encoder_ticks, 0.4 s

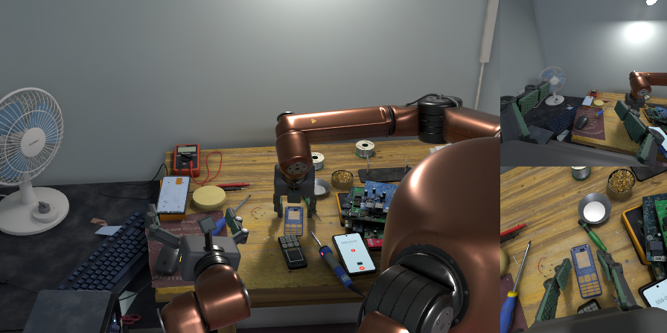R joints 64 43 -57 85 -133 96 101, 650 -216 24, 25 -33 -91, -79 -62 0, 62. L joints 2 45 20 133 -107 43 -26, 532 237 347, 84 -53 -7, -53 -81 -27, 138. Torso joints 340. Camera -336 994 1230, 56 -60 -57, -74 -67 -2
2776,2532,1396,3014,532,3135,3202,62,2073,2555,2273,3563,827,2537,1755,138,340

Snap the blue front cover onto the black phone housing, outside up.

2775,2534,1395,3016,533,3132,3198,39,2074,2555,2274,3563,827,2538,1756,138,340
